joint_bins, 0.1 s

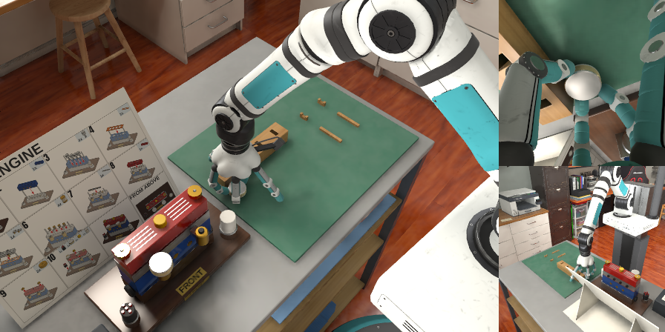R joints -18 43 102 0 35 -85, 569 164 32, 0 0 -100, -23 97 0, 37, tips 0 -26 147, 99 -32 141, 16 22 147, -15 21 146, -98 -32 140. Torso joints 757. Base. Camera 43 588 951, 47 -41 -78, -65 -76 1

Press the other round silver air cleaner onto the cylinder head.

127 118 131 128 135 129 36 128 128 128 128 128 128 128 128 128 128 128 128 129 128 129 128 128 128 128
